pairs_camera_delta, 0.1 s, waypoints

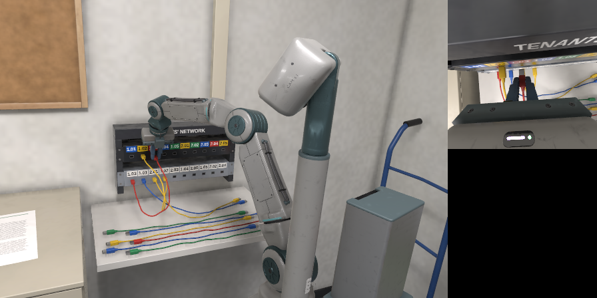R -258 24 1320, -20 74 64, 93 -6 37, 13. Base. Camera 660, 5 -95 -30

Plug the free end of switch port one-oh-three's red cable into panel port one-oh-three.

position x=-5 y=-4 z=+10 rotation rx=+0.0 ry=+0.2 rz=-0.1 grip=-13 | base forward=+0 left=+0 turn_left=+0.0
